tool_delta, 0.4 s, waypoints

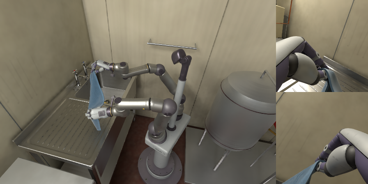R -345 655 1030, -76 64 9, -62 -76 20, 0, tips 16 43 138, 23 56 138, 6 55 138, -12 53 134. L -319 779 723, -66 53 53, 73 28 62, 0, tips 17 -44 137, 23 -57 139, 5 -55 137, -12 -53 134. Camera 1953, 1 64 77, 100 -1 0

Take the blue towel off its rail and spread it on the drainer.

R493482559501495496500t504532485i498479491m500491495r500501500 L479420525495475544500t503469486i498519491m500508496r500500500
